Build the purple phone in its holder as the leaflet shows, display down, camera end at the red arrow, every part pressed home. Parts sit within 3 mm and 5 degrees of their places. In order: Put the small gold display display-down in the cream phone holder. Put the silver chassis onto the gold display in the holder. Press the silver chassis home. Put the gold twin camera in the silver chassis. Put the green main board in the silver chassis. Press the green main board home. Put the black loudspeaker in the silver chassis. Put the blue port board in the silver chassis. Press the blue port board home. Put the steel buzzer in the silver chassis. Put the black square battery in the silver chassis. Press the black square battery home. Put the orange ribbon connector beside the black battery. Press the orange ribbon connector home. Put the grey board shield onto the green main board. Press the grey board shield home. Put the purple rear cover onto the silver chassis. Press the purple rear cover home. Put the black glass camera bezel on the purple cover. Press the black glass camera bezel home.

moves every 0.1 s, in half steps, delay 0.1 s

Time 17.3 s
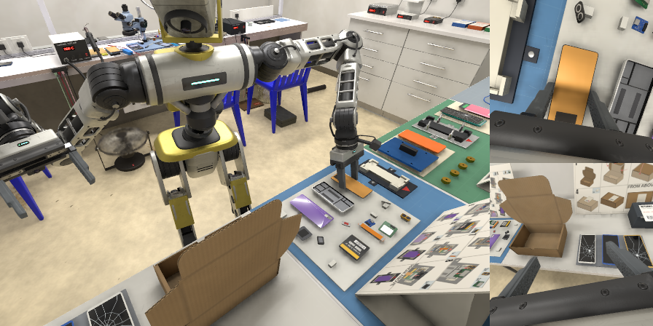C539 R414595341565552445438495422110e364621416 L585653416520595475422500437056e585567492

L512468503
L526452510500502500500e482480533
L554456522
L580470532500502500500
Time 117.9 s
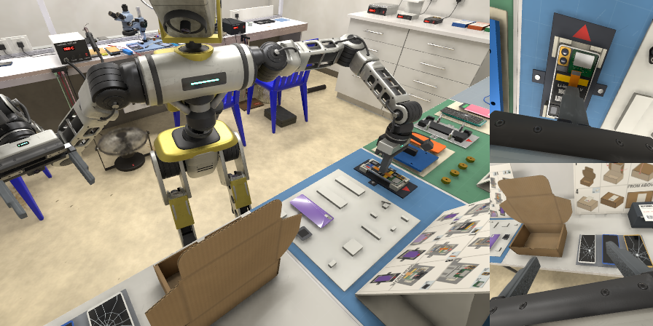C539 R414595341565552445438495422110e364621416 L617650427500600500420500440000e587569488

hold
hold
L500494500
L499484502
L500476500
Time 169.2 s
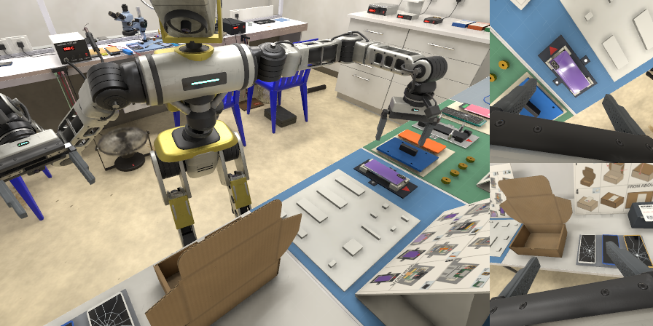C539 R414595341565552445438495422110e364621416 L617618424500600500403500526109e586568489

hold
hold
hold
hold
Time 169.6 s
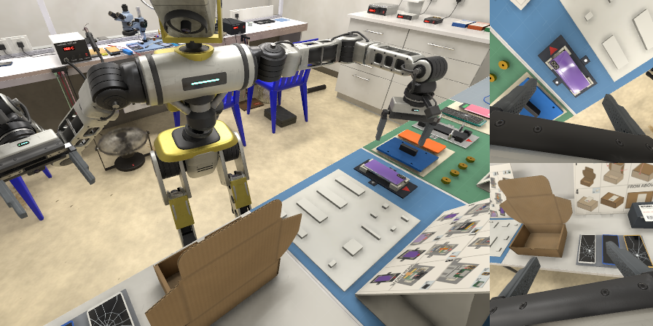C539 R414595341565552445438495422110e364621416 L617618424500600500403500526109e586568489

done
